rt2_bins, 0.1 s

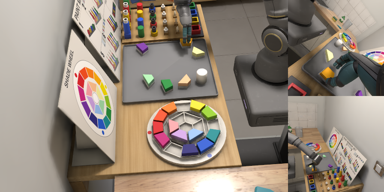R 352 -146 53, 0 0 -100, 6 100 0, 40, tips 13 13 105, 18 65 106, 3 66 106. Base. Camera 468 880 865, 5 -67 -74, -100 2 -8

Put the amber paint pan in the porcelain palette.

0 128 128 123 128 128 129 128 128 128 128 128 128 128 128 128 128 128 128 128
